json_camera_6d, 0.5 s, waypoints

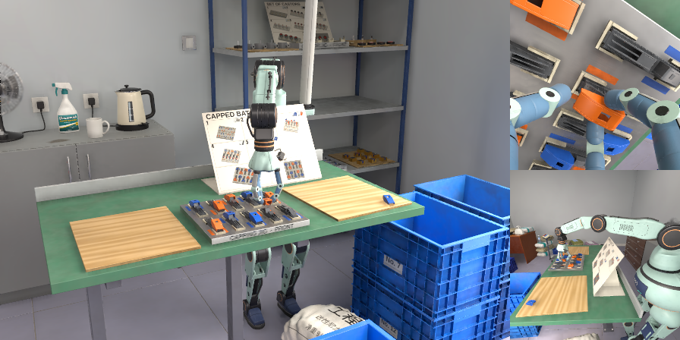R 30 85 1564, 2 97 23, 40 20 -89, 33, tips 0 -34 147, 17 9 147, -17 10 147. Base. Camera 603, -1 -96 -29
{"arm": {"position": [0.030, 0.085, 1.564], "rotation": [0.914, -0.108, 0.391, 0.405, 0.201, -0.892], "gripper": 0.033, "thumb": [0.000, -0.034, 0.147], "index": [0.017, 0.009, 0.147], "middle": [-0.017, 0.010, 0.147]}, "base": [0.000, 0.000, 0.000]}

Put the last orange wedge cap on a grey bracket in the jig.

{"arm": {"position": [0.031, 0.102, 1.568], "rotation": [0.925, -0.122, 0.359, 0.377, 0.204, -0.903], "gripper": 0.018, "thumb": [0.000, -0.034, 0.147], "index": [0.011, 0.007, 0.145], "middle": [-0.010, 0.009, 0.145]}, "base": [0.000, 0.000, 0.000]}
